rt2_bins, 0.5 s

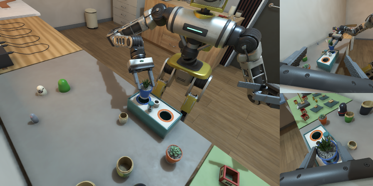R 408 -54 156, 43 67 -61, 84 -54 0, 59. L 316 293 277, 37 -93 -7, -89 -33 -33, 110. Base. Camera 854 175 572, -64 -36 -68, -57 81 10

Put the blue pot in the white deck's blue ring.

0 128 128 97 128 128 128 130 128 128 128 128 128 128 0 128 128 128
